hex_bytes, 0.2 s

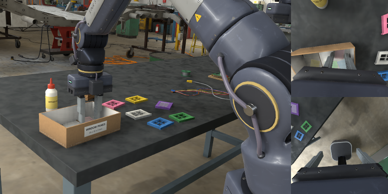R 367 90 778, 0 100 0, 100 0 6, 110. L -132 307 769, 0 100 0, 81 0 58, 35. Camera 328, 2 29 96, 100 -8 0

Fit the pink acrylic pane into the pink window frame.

8008008008008008000007FE7F8808803805809AE8
